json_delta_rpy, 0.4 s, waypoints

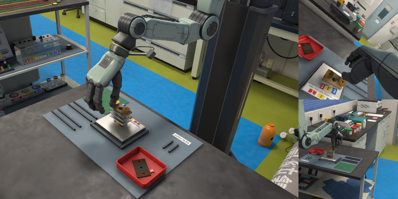R 624 -13 118, 0 0 -100, 100 5 0, 29, tips 24 35 148, 31 83 150, 8 83 149, -13 48 80. Base. Camera 1066 584 641, -61 -56 -56, -71 70 8

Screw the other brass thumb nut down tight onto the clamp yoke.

{"arm": {"position": {"x": -15.4, "y": -17.5, "z": -0.7}, "rotation": {"roll": 0.0, "pitch": 0.0, "yaw": 0.1}, "grip": 0.31, "thumb": {"thumb_x": -7.0, "thumb_y": -7.5, "thumb_z": 0.5}, "index": {"index_x": 0.0, "index_y": 0.1, "index_z": 0.0}, "middle": {"middle_x": 0.0, "middle_y": 0.1, "middle_z": 0.0}, "ring": {"ring_x": 0.0, "ring_y": 0.2, "ring_z": -0.6}}, "base": {"forward": -0.2, "left": 0.0, "turn_left": 0.0}}
